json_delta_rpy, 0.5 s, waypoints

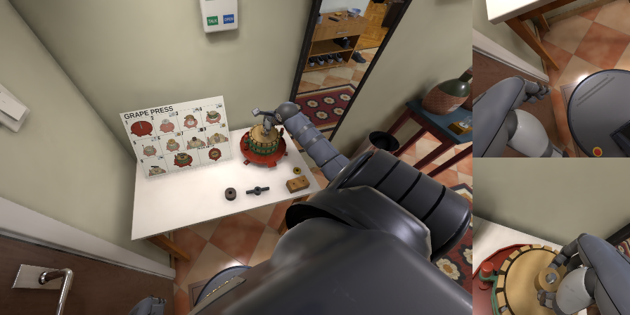R 489 -547 135, 11 12 -99, 79 -62 1, 17, tips 14 25 124, 15 68 125, 6 45 63, -10 42 56, -22 41 51. L 180 129 60, -48 -8 -87, -87 13 47, 96, tips 15 12 123, 21 -106 124, 4 -106 125, -13 -107 122, -28 -104 102. Base. Head -39 53. Camera 90 -76 743, 48 -36 -80, -63 -78 -2

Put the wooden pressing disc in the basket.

{"right": {"position": {"x": 0.6, "y": -0.8, "z": -42.5}, "rotation": {"roll": -0.4, "pitch": -0.6, "yaw": -0.1}, "grip": 0.02, "thumb": {"thumb_x": 2.9, "thumb_y": 21.9, "thumb_z": -6.6}, "index": {"index_x": 3.6, "index_y": -22.2, "index_z": -7.0}, "middle": {"middle_x": 0.0, "middle_y": -0.7, "middle_z": -0.3}, "ring": {"ring_x": -0.1, "ring_y": 0.2, "ring_z": -0.3}, "little": {"little_x": 0.7, "little_y": -0.9, "little_z": 0.8}}, "left": {"position": {"x": -0.1, "y": 0.2, "z": -0.2}, "middle": {"middle_x": 0.0, "middle_y": 0.1, "middle_z": 0.0}, "little": {"little_x": 0.0, "little_y": 0.1, "little_z": 0.0}}, "base": {"forward": -0.1, "left": 0.0, "turn_left": 0.0}}
